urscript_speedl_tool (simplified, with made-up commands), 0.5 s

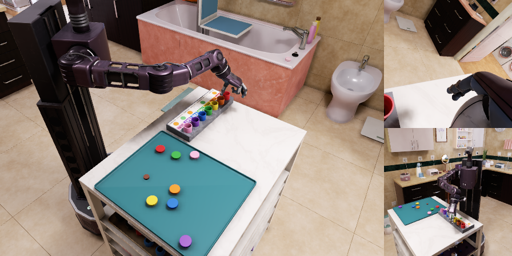R 190 713 1013, 0 100 0, 100 0 -5, 81, tips 13 -10 104, 19 87 105, 5 84 106, -9 34 55, -18 33 50. Base. Camera 823, 1 67 74, 100 -1 0

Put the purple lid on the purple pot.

speedl(in_tool([-0.068, -0.017, 0.002, 0.00, 0.00, 0.08]), a=5)
rq_move(70)
set_thumb([0.000, 0.030, 0.001])
set_index([-0.001, -0.028, 0.002])
set_middle([0.000, -0.029, -0.001])
set_ring([0.000, 0.000, 0.000])
set_little([0.000, 0.000, 0.000])
set_base([0.000, 0.000, 0.000])
